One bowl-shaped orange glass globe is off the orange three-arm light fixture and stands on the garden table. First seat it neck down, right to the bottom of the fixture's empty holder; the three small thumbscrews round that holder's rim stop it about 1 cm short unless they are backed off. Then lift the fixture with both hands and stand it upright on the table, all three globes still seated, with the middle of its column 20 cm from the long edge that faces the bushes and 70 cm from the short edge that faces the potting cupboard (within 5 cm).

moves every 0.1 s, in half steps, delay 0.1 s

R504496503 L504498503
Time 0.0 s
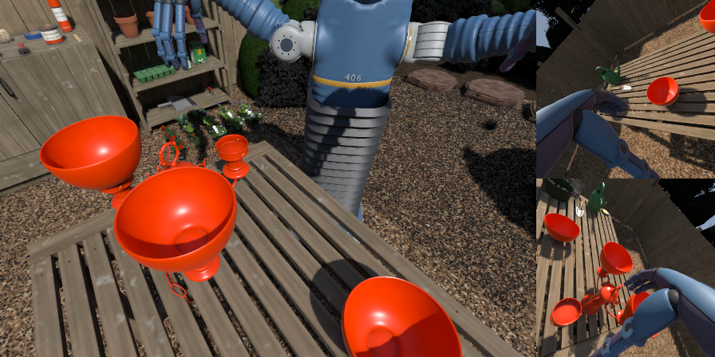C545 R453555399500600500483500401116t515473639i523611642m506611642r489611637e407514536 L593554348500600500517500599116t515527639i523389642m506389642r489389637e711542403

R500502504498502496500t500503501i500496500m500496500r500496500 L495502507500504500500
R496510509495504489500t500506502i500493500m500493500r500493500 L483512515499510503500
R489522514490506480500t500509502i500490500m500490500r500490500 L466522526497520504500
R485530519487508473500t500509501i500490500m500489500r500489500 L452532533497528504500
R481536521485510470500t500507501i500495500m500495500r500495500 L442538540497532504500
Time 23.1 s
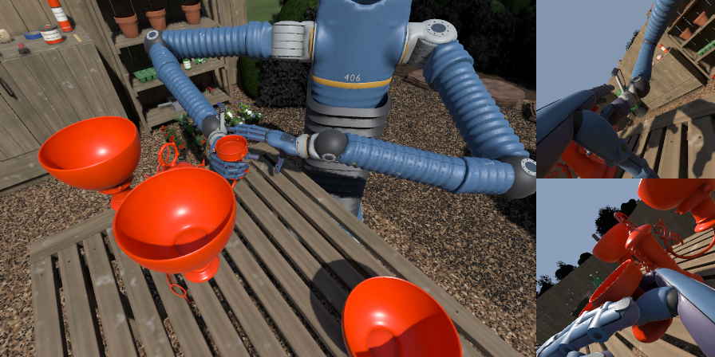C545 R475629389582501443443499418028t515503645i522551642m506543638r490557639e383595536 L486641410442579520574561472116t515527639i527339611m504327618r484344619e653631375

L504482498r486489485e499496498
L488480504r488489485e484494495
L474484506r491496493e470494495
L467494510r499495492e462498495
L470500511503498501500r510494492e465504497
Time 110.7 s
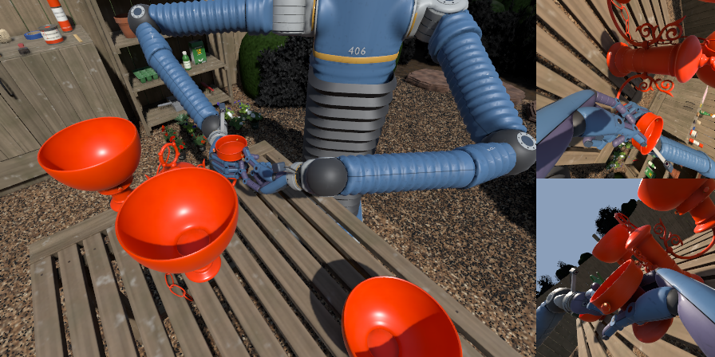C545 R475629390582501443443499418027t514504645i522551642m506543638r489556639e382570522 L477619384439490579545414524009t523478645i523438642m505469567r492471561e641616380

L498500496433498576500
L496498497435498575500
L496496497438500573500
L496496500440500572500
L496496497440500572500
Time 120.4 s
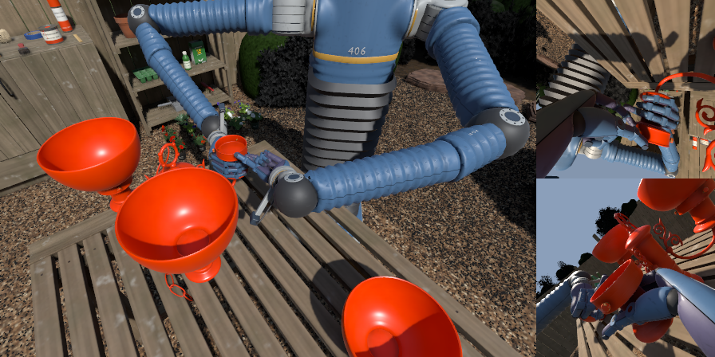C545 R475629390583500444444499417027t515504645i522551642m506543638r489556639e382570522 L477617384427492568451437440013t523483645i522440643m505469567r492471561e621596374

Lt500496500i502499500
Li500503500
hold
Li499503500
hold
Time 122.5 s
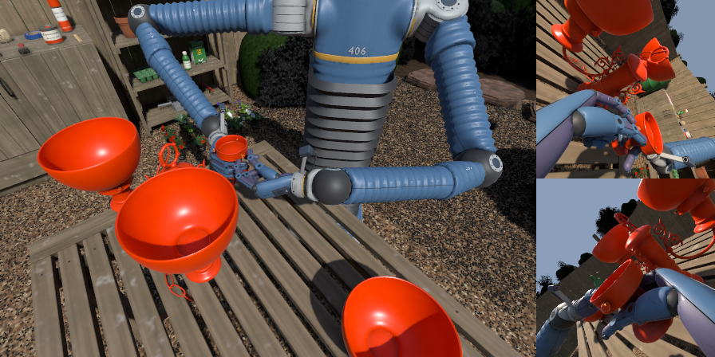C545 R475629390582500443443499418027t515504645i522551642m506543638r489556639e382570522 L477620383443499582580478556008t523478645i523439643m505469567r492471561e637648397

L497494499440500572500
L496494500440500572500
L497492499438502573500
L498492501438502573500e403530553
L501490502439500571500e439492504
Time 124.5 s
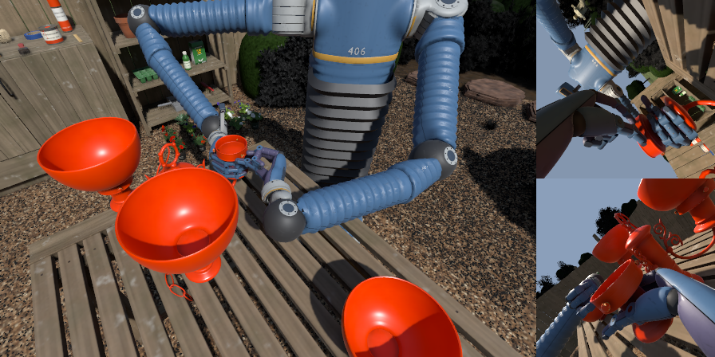C545 R475629390583500444444499417027t515504645i522551642m506543638r489556639e382570522 L476616383425500566434502425008t523478645i523439643m505469567r492471561e605628388

hold
hold
Lt500498500i500501500
Lt500494500i500510500
hold
Li499510500
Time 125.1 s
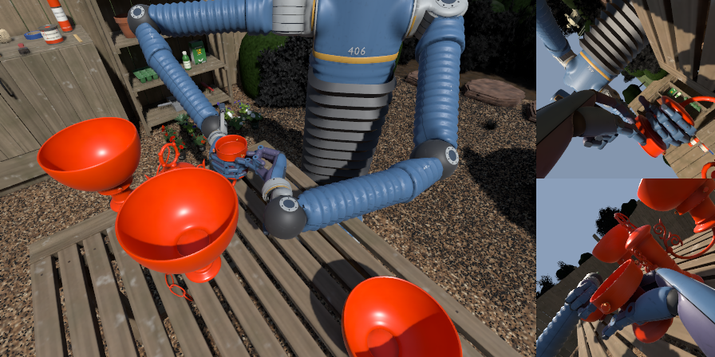C545 R475629390583500444444499417027t515504645i522551642m506543638r489556639e382570522 L477616383425500566434500425003t523475645i524444643m505469567r492471561e605628388

Lt500497500
Lt499494499i499503499
Lt499492499i499505498
Lt499491499i499506497
Lt499492499i499508496
Li499509495
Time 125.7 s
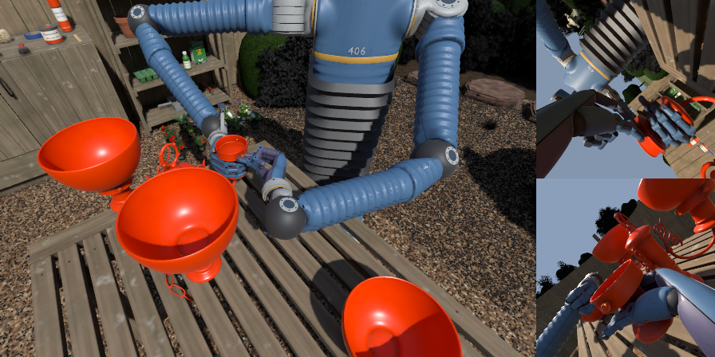C545 R475629390583500443444499417027t515504645i522551642m506543638r489556639e382570522 L476616383425500566434500425000t523471644i523449643m505469567r492471561e605628388

Li498510495
Lt499495500i497511495
hold
hold
L501494502509500491500
L500494500521500479500
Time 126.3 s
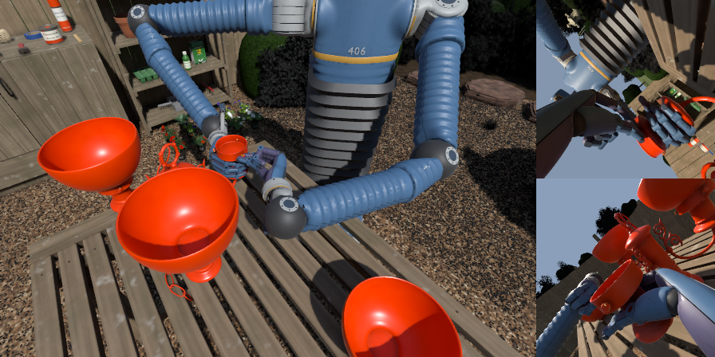C545 R475629390583500444444499417027t515504645i522551642m506543638r489556639e382570522 L477616383425501566434504425000t522472644i523451642m505469567r492471561e605628388

L499492498533500463500
L498492496542500454500e487504506
L496494497547500450500e494506505
L496494497546500448500
L496494497546500448500t501499500i499501500e496530518
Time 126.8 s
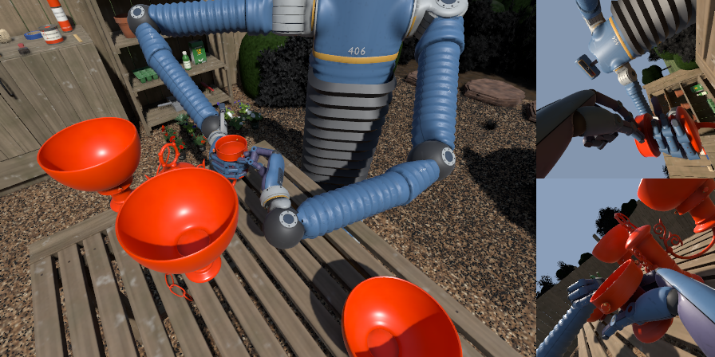C545 R475629390583500444444499417027t515504645i522551642m506543638r489556639e382570522 L476616382427507568446554436000t522472644i523450642m505469567r492471561e605630390

L496496497547498447500t502499500i499502500e496544527
L496498497548498449500t502498500i499503500e497554535
L496498497547498450500t501497500i499506499e499556538
L497500499547500450500t500496500i499507498e497562544
L497502499547500447500t498495500i499508497e504560543
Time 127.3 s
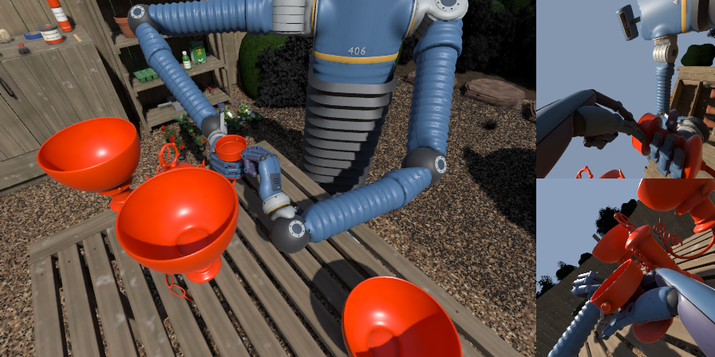C545 R475629390583500444444499417027t515504645i522551642m506543638r489556639e382570522 L475616381430512571478590463000t524473644i523450644m505469567r492471561e606640396

L498502501547498447500e506558544
L498502501546498448500t499499500i499501498e511554544
L498504501547498450500t500498500i498501497
L500504500547498450500t501497500e527534522
L502502499546498448500t502495500i498504497
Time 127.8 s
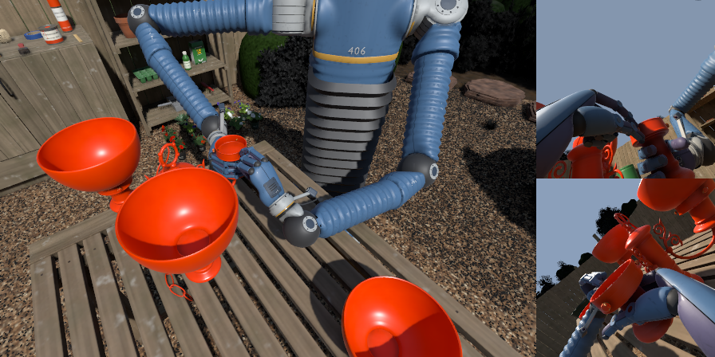C545 R475629390583500444444499417027t515504645i522551642m506543638r489556639e382570522 L474618381436512576524597505000t522473644i523449642m505469567r492471561e611654405

L501502502547500447500i499506498
L503502501547500447500t502494499i500508499
L504504503546498448500e555484477
L504502504546498448500e554478473
L503500505546500448500t499500500i499501500
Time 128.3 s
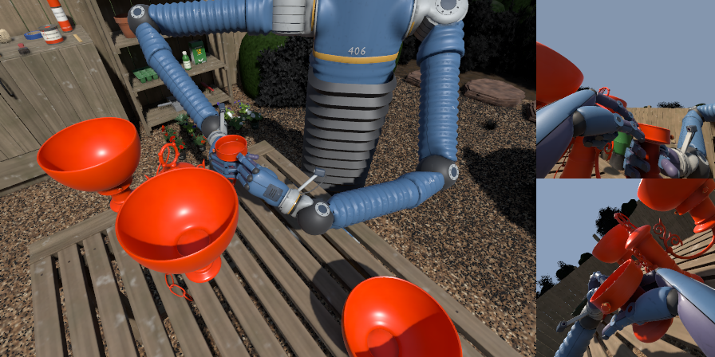C545 R475629390583500444444499417027t515504645i522551642m506543638r489556639e382570522 L475619381441507581567561543000t523471644i524450643m505469567r492471561e628653402

L503500505546500448500i498502499
L503500505546500448500t499500500i498503498e550430448
L505500506545500446500e539432453
L505498506545500446500t501497500i499504498
L504498504545500446500t502496500i500504498
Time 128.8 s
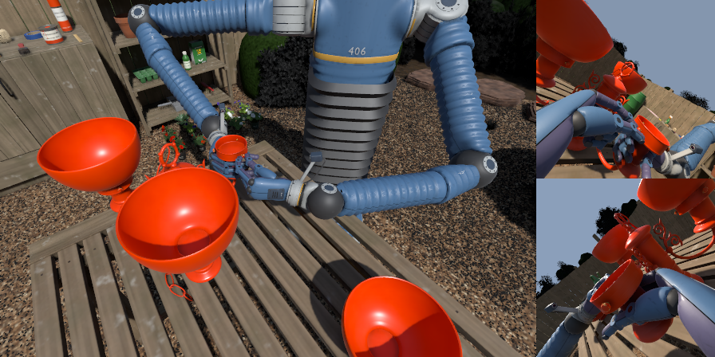C545 R475629390583500444444499417027t515504645i522551642m506543638r489556639e382571522 L475620382443500582582502557000t521473644i522451642m505469567r492471561e641635388

L504498504546500448500
L506498504546500448500
L507496505545500446500t502497500i501499501e502374454
L506494504545500446500t502496500e490380462
L504494504545500446500t503494500i501499502
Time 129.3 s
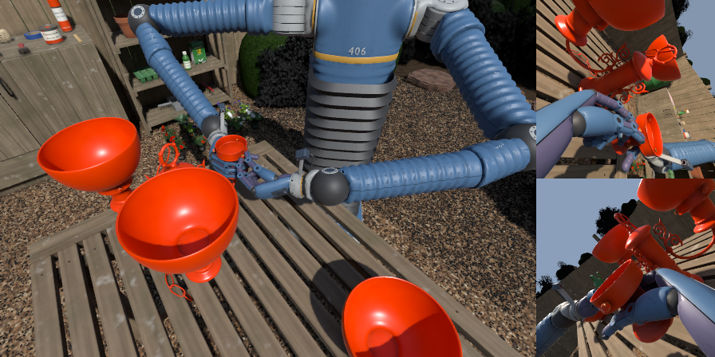C545 R475629390583500444444499417027t515504645i522551642m506543638r489556639e382570522 L477620383441492581569444545000t522473644i524450642m505469567r492471561e645603375

L504494504547500445500t503492499e473414478
L504494504547500445500t503491499i499502500e468436485
L503496505547502445500t503490499i498504498e464458491
L503494505545502446500t501490499i497505497e461464493
L503494505545502446500t500490499i498504496e458484496
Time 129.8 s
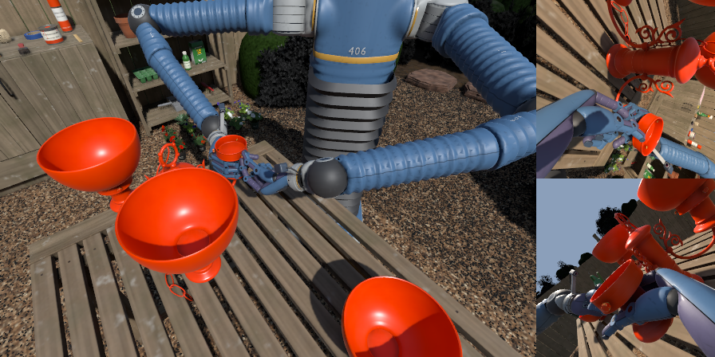C545 R475629390583500444444499417027t515504645i522551642m506543638r489556639e382570522 L478619383436488576532406512000t525472644i523450643m505469567r492471561e640586371

L503494505547502447500t498490499e455504500
L503494505547502447500t497490499i500505496e454514503
L504494507547502447500t497491499i501505497e451530504
L503494505547502447500e448546508
L503494505547502447500e447550511
